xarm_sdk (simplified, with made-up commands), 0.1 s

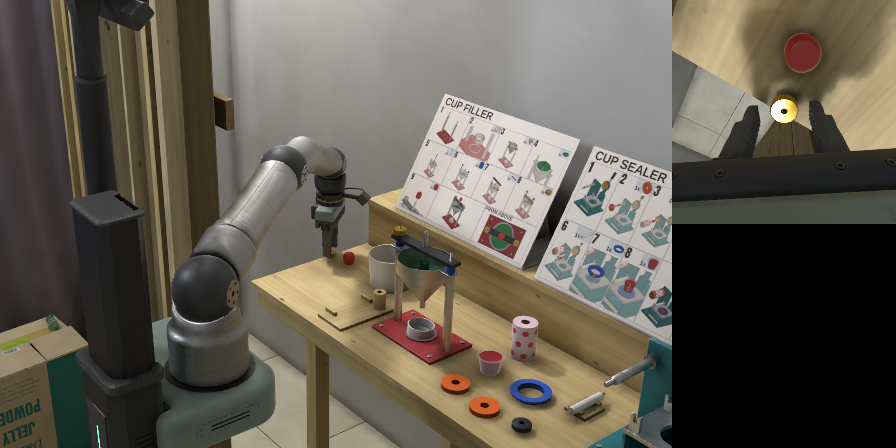R 620 420 28, 0 0 -100, -78 -62 0, 48. Camera -679 -1346 1075, 55 73 -41, 80 -60 0
arm.set_servo_cartesian([620.4, 420.1, 28.0, -180.0, 0.2, -51.4])
arm.set_gripper_position(367)

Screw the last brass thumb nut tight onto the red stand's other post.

arm.set_servo_cartesian([620.4, 420.1, 16.0, -179.9, 0.2, -51.4])
